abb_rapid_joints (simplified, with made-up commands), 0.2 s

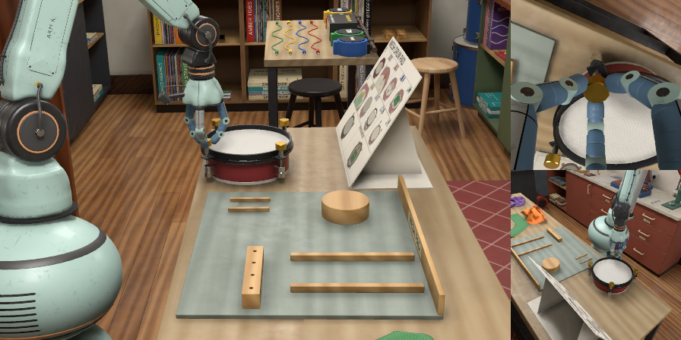R joints 50 11 119 10 43 -51, 248 -309 964, 1 -1 -100, 99 -11 1, 19, tips 0 -17 146, 16 9 146, -15 9 146. Torso joints 249. Base. Camera -1341 -509 1538, 92 5 -38, 4 -100 -3
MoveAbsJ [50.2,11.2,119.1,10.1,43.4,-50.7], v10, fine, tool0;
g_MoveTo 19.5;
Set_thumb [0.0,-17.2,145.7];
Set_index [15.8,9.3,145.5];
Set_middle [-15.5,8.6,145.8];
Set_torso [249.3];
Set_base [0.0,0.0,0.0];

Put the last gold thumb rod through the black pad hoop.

MoveAbsJ [50.2,11.3,119.3,10.1,43.2,-50.7], v10, fine, tool0;
g_MoveTo 5.0;
Set_thumb [0.0,-3.4,138.9];
Set_index [-1.2,-0.5,135.6];
Set_middle [2.2,-1.4,135.8];
Set_base [0.1,0.1,0.0];
